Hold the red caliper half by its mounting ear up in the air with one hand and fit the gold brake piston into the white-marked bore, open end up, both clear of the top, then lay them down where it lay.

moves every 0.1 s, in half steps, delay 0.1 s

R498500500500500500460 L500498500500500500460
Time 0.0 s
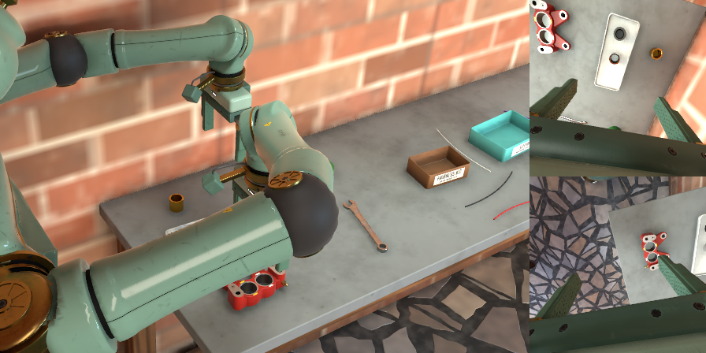C537 R509718488500600500445500584110e515644419 L490721564500600500445500584110e418675556

R498506500510502503460 L503506490500518500460
R496516502525508507460 L509518475500544500479
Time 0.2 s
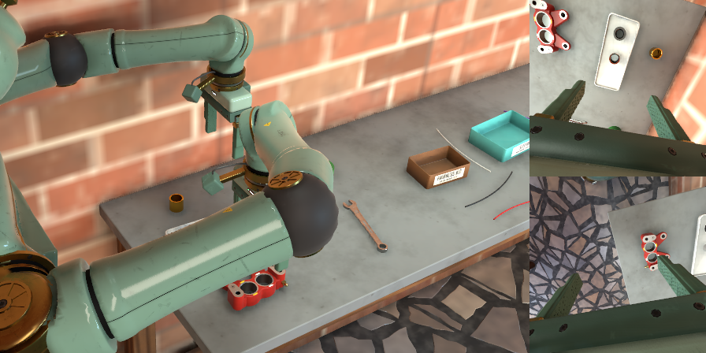C537 R508718489500600500445500584092e514644419 L490721564500600500446500584074e419675556

R496522502535512510465 L512526463502562500500
R496524502537512510500 L514528461502568500500
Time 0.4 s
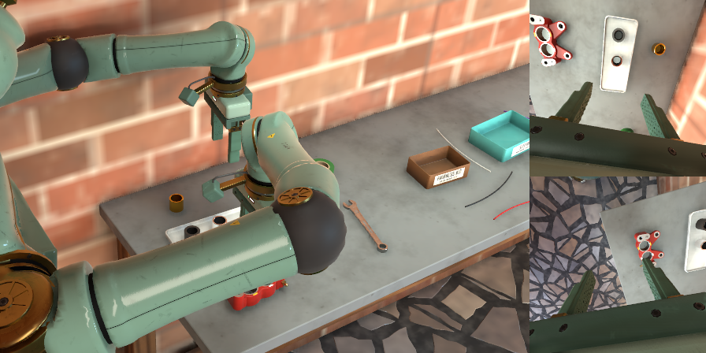C537 R508720489497599511449489585053e517646415 L491724561499600500464500593070e419676556

R496524502537512510500 L512530463500568500500
R494524503539512511500 L514528463500568500500
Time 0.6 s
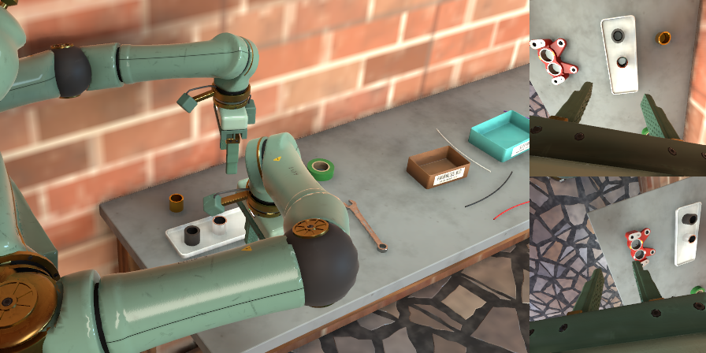C537 R508723489494597525453476585042e520651408 L493727557499600501489499599070e421679554

R494522501539512511500 L514528463502568500500
R496520500539510511500 L514528461502568500500
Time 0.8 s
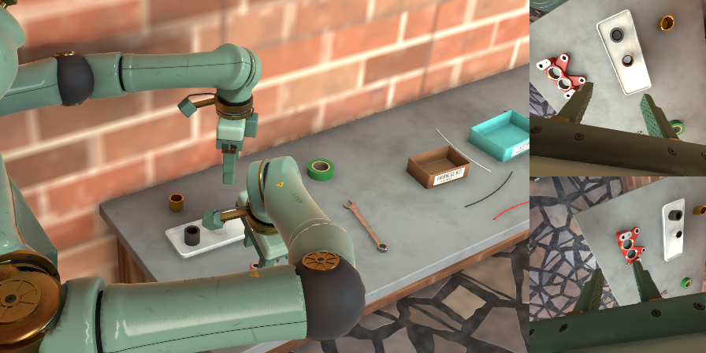C537 R507725489493593535457465583042e522657401 L494729554500600500508500600068e422682552

R496520502539510511500 L512528463500568500500
R496522502539512511500 L512528465500566500500
